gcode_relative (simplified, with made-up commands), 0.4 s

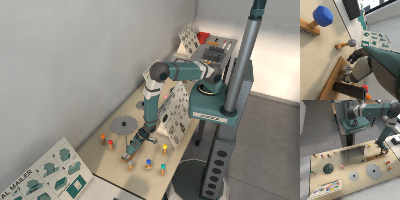R 451 337 40, 43 -14 -89, 30 96 0, 48, tips 15 15 124, 24 78 125, 6 79 125. Base. Camera 59 1140 1139, 24 -76 -61, -95 -31 1

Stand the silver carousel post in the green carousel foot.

G91 G1 X4.4 Y-1.5 Z-9.4 A-0.1 B0.0 C-0.6 S33.4
M100 (thumb) 0.0 8.0 0.0
M100 (index) 0.0 -8.1 -0.2
M100 (middle) 0.0 -8.7 0.0
